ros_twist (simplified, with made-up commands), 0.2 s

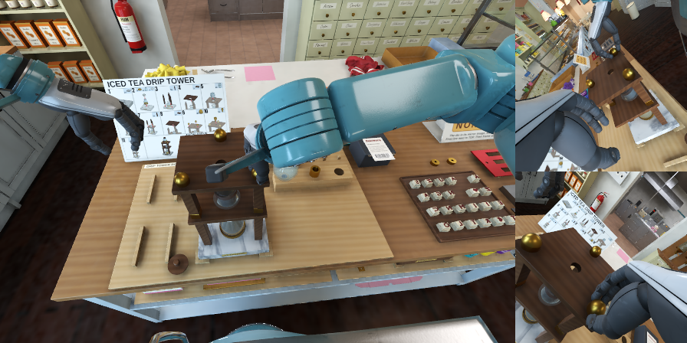R 388 -35 1105, 1 1 -100, 99 10 1, 19, tips 14 30 124, 24 64 125, 7 64 125. L 466 231 1123, 0 0 -100, -26 97 0, 36, tips 16 -21 124, 24 -72 125, 6 -72 125. Base. Camera 119 -7 1439, 63 -6 -78, -10 -100 0

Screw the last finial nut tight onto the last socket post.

right_twist: {linear: {x: -0.003, y: -0.001, z: 0.005}, angular: {x: -0.02, y: -0.02, z: -0.49}}
right_gripper: {position: 0.004}
right_thumb: {thumb_x: 0.006, thumb_y: 0.003, thumb_z: -0.002}
right_index: {index_x: 0.000, index_y: 0.000, index_z: 0.000}
right_middle: {middle_x: 0.000, middle_y: 0.000, middle_z: 0.000}
left_twist: {linear: {x: 0.000, y: 0.000, z: 0.000}, angular: {x: 0.00, y: 0.00, z: 0.00}}
left_gripper: {position: 0.036}
left_thumb: {thumb_x: 0.000, thumb_y: 0.000, thumb_z: 0.000}
left_index: {index_x: 0.000, index_y: 0.000, index_z: 0.000}
left_middle: {middle_x: 0.000, middle_y: 0.000, middle_z: 0.000}
cmd_vel: {linear: {x: 0.000, y: 0.000}, angular: {z: 0.00}}
